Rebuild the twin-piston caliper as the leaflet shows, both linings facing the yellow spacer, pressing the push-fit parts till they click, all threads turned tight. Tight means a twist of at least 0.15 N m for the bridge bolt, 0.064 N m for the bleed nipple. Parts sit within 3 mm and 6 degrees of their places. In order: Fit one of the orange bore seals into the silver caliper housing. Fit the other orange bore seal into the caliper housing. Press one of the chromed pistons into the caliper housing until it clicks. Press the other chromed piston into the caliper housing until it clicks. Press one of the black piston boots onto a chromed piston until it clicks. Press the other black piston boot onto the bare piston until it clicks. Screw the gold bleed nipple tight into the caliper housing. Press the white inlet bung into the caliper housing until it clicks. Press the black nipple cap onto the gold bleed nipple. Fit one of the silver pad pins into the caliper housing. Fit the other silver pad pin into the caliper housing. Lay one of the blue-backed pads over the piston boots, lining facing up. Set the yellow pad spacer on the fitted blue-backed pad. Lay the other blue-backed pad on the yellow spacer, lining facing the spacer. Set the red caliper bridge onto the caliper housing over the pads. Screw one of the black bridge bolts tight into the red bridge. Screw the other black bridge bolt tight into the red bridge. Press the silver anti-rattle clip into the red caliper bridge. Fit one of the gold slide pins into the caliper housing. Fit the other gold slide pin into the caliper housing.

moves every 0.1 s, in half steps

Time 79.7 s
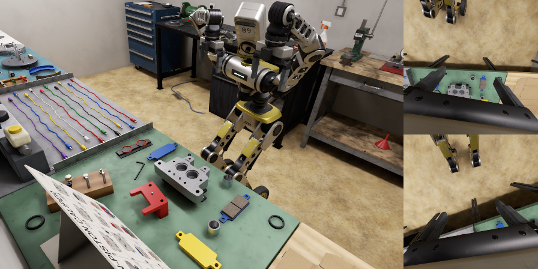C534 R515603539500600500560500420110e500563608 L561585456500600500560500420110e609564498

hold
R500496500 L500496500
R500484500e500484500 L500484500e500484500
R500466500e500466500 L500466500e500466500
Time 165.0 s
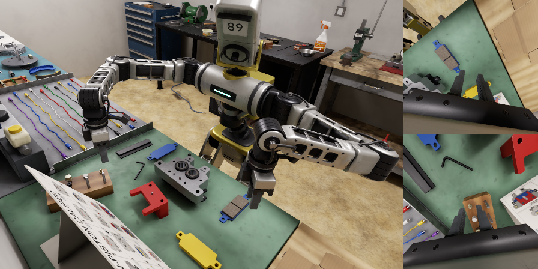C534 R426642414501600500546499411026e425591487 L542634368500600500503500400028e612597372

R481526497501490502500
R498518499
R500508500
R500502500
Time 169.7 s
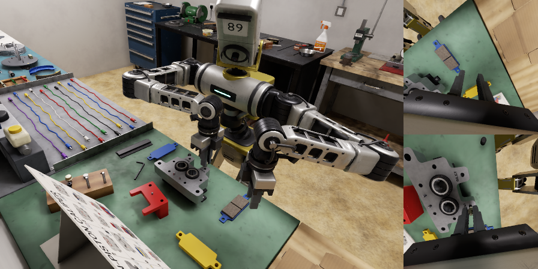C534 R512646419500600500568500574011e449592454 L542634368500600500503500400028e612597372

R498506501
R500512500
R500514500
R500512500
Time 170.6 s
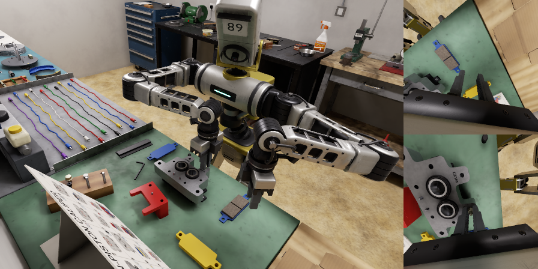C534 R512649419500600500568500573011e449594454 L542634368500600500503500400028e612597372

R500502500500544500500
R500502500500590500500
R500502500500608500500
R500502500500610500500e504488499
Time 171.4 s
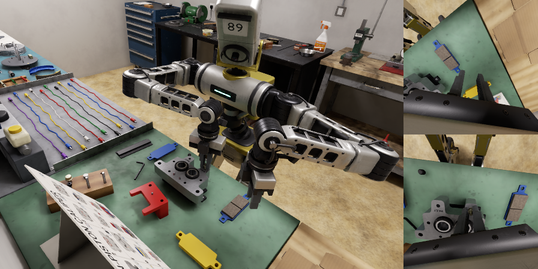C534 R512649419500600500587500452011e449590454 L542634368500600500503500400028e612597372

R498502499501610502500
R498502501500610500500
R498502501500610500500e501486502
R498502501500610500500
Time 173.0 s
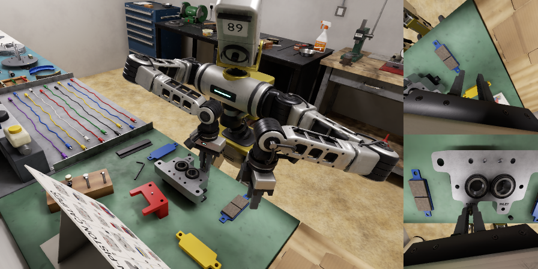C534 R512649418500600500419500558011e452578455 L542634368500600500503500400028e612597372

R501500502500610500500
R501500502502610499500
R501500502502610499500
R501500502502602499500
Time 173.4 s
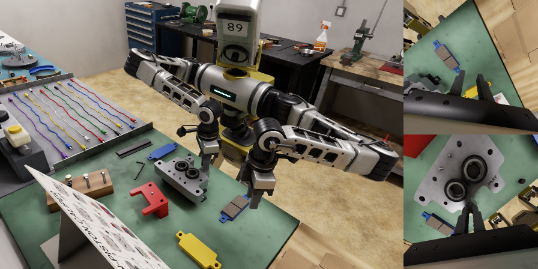C534 R512650418500600500486500599011e453574456 L542634368500600500503500400028e612597372

R501500502500564500500
R501500502500524500500
hold
hold
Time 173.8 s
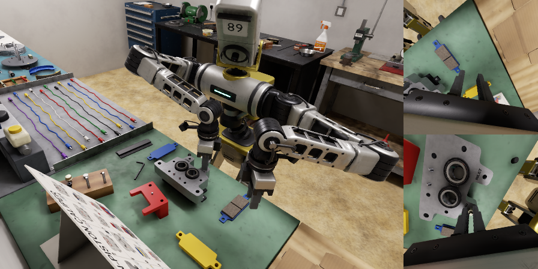C534 R512650419500600500515500599011e454572456 L542634368500600500503500400028e612597372

R502500501500500500511
hold
R500500500
hold
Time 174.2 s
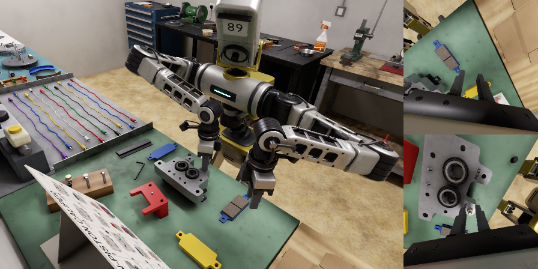C534 R512650419500600500515500599022e454572456 L542634368500600500503500400028e612597372

R499500498500492500500
R500500500500454500500
R500500500500414500500
R500500500500396500500
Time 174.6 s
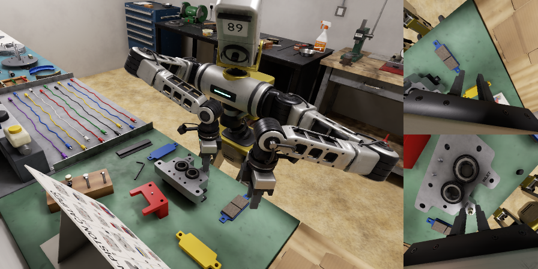C534 R512650419500600500483500599022e453574456 L542634368500600500503500400028e612597372

R500500500500392500500
R500500500500390500500
R500500500500392500500
R500500500500392500500
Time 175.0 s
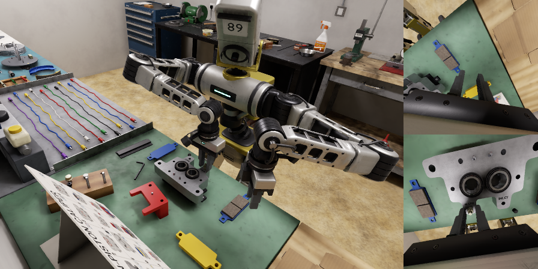C534 R512650419500600500417500556022e452579455 L542634368500600500503500400028e612597372

R500500500500390500500
R500500500500390500500
R500500500500392500500e498510499
R500500500500392500500
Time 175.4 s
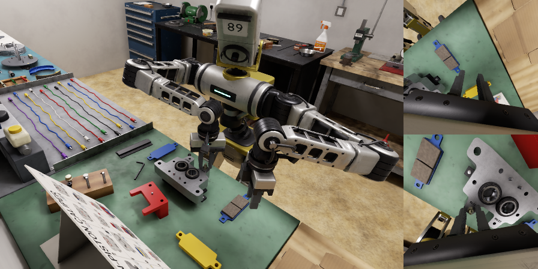C534 R512650419500600501402500479022e451582455 L542634368500600500503500400028e612597372

R500500500500392500500
R500500500499390498500
R500500500500390500500
R500500500500392500500
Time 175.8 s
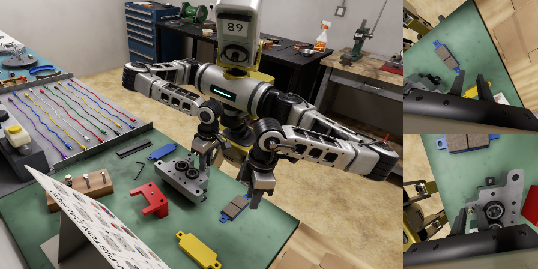C534 R512649419500600500439500421022e450585454 L542634368500600500503500400028e612597372

R500500500500392500500
R500500500500392500500
R500500500500390500500
R500500500500390500500
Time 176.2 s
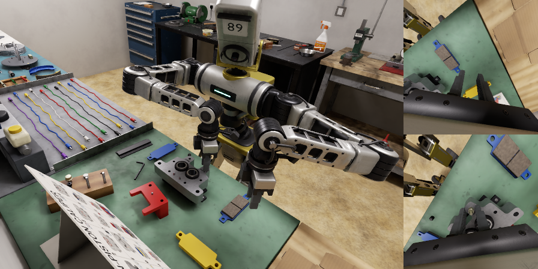C534 R512649419500600500514500401022e449588454 L542634368500600500503500400028e612597372

R500500500502392499500
R500500500502392499500
R500500500500390500500
R500500500500390500500
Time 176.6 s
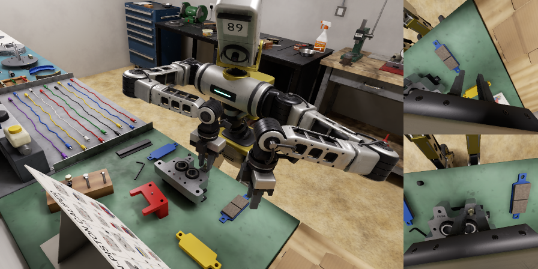C534 R512649419500600501581501442022e449591454 L542634368500600500503500400028e612597372

R500500500500392500500
R500500500500392500500e500502500
R500500500500398500500
R500500500500436500500
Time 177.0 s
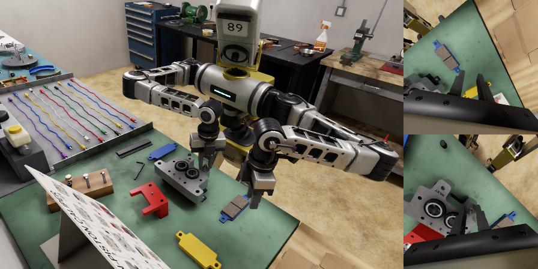C534 R512649419500600500598500518022e449592454 L542634368500600500503500400028e612597372

R501500498499476498500
hold
hold
R500500500500502500485
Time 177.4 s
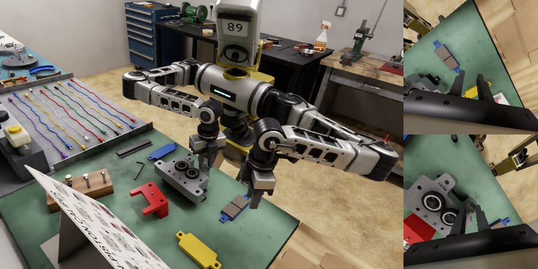C534 R512649418501600500593500537022e449593454 L542634368500600500503500400028e612597372

hold
hold
hold
R500500500500506500500
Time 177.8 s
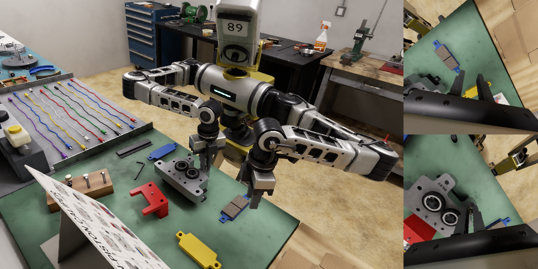C534 R512649418500600500593500536011e449592454 L542634368500600500503500400028e612597372

R500500500500544500500
R500500500500584500500
R500500500502604499500
R500500500502608499500
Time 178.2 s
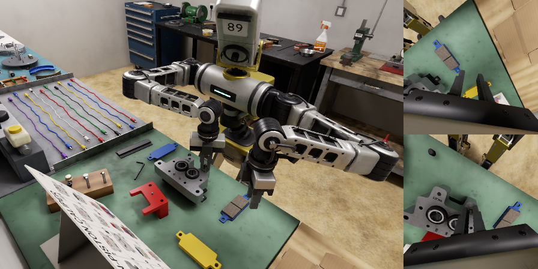C534 R512649418500600500600500496011e449592454 L542634368500600500503500400028e612597372

R500500500500610500500
R500500500500610500500
R502500499500610500500
R502500499500608500500e506484498
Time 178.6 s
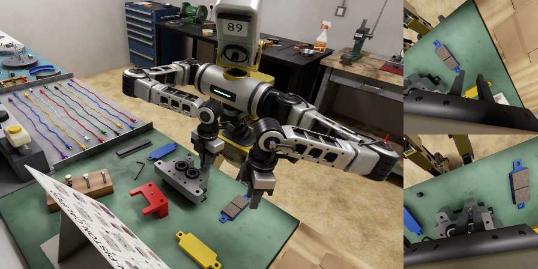C534 R512649418500600500558500418011e449590454 L542634368500600500503500400028e612597372

R502500499500608500500
R502500499500610500500
R502500499500610500500
R502500499500608500500
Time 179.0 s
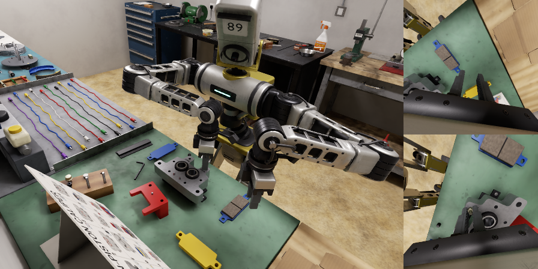C534 R512649419500600500481500402011e450587454 L542634368500600500503500400028e612597372

R502500499500608500500
R502500499500608500500
R502500499500610500500
R502500499500610500500e506480500
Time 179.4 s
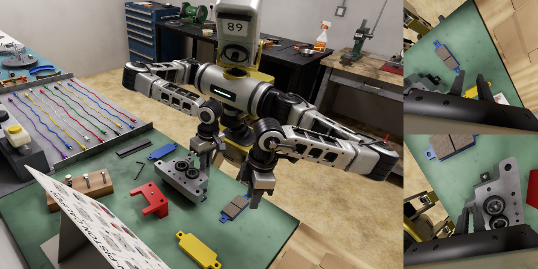C534 R512650419500600500416500445011e450584455 L542634368500600500503500400028e612597372

R501500498500608500500
R501500498500608500500
R501500498500610500500
R501500498500610500500
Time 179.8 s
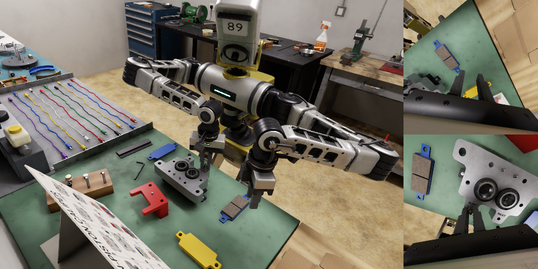C534 R512650419500600500403500522011e451580455 L542634368500600500503500400028e612597372

R499500498500608500500
R499498498500608500500
R499498498500610500500
R499498498500610500500
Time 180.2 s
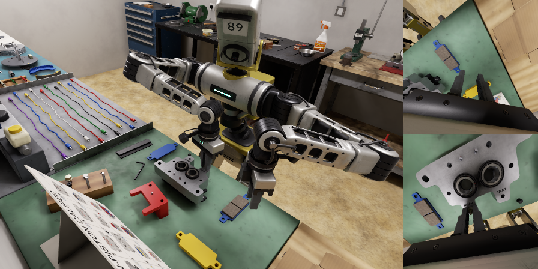C534 R512650419500600500449500586011e452577455 L542634368500600500503500400028e612597372

R499498498500608500500e511472503
R499498498500602500500
R500498500500564500500
R500498500500524500500
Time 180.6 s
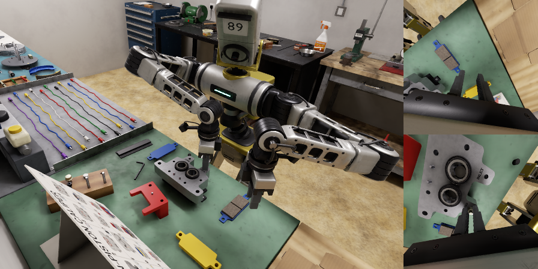C534 R512650418500600500513500599011e454572456 L542634368500600500503500400028e612597372

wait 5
R500496500
hold
hold
R500496500500500500511
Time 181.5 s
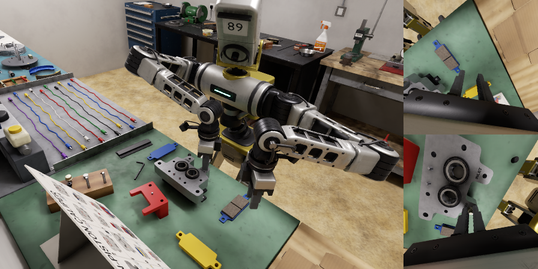C534 R512650418500600500515500599011e454572456 L542634368500600500503500400028e612597372

hold
hold
hold
R500502500500476500500
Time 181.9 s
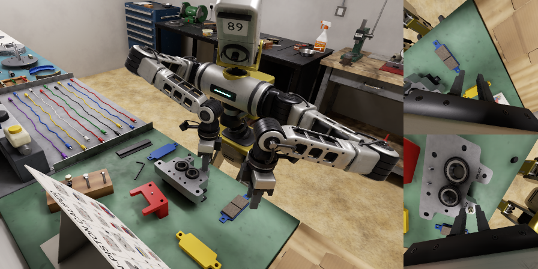C534 R512649418500600500515500599022e454572456 L542634368500600500503500400028e612597372

R500502500500434500500
R500500500500402500500
R498500501500392500500
R500500500500392500500
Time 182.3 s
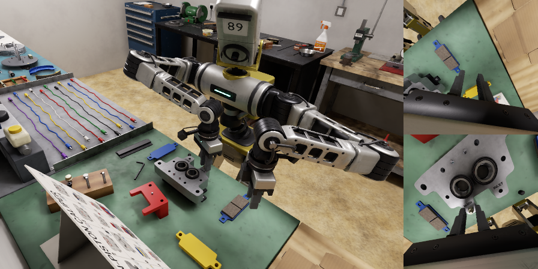C534 R512649418500600500446500584022e453576455 L542634368500600500503500400028e612597372

R500500500500392500500
R500500500500390500500
R500500500500390500500
R500500500500392500500
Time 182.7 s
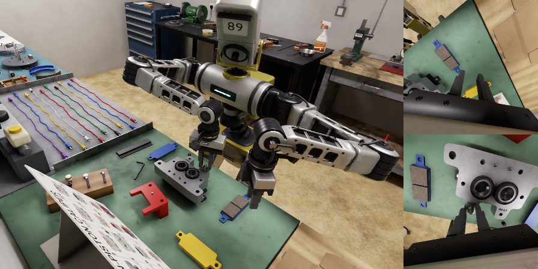C534 R512649418500600500402500519022e451580455 L542634368500600500503500400028e612597372

R500500500499392498500
R500502500500390500500
R500500500498390501500
R502500499500392500500
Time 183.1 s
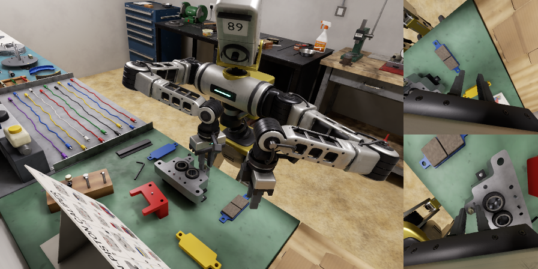C534 R512649418500600500418500443022e450584454 L542634368500600500503500400028e612597372

R500500500500392500500
R500500500500390500500
R500500500500390500500
R500500500500392500500
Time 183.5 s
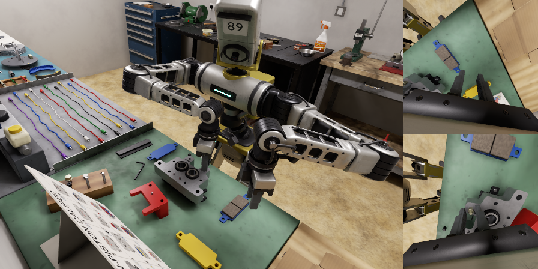C534 R512649418500600500475500403022e450587454 L542634368500600500503500400028e612597372

R500500500500392500500
R500500500500392500500
R500500500500392500500
R500500500500390500500
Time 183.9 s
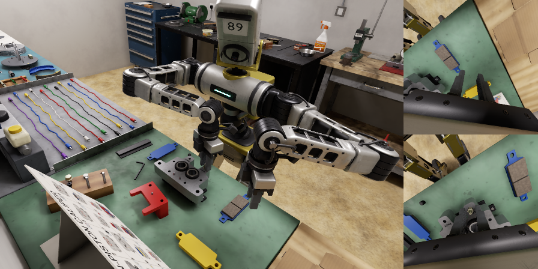C534 R512649418500600500552500415022e449590454 L542634368500600500503500400028e612597372

R500500500500390500500
R500500500500392500500
R500500500500392500500
R500500500500390500500
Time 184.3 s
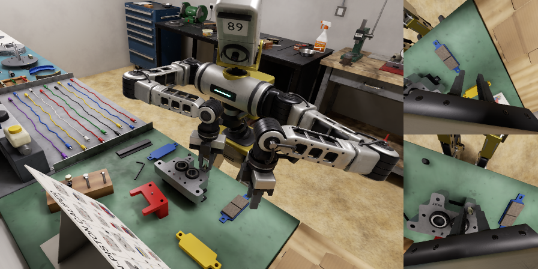C534 R512649418500600500599500488022e449592454 L542634368500600500503500400028e612597372

R500500500500390500500
R500500500500416500500
R500502500500458500500
hold
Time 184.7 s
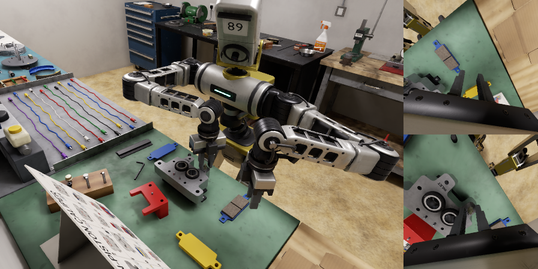C534 R512649418500600500593500536022e449593454 L542634368500600500503500400028e612597372

hold
hold
R500500500500500500485
hold
hold
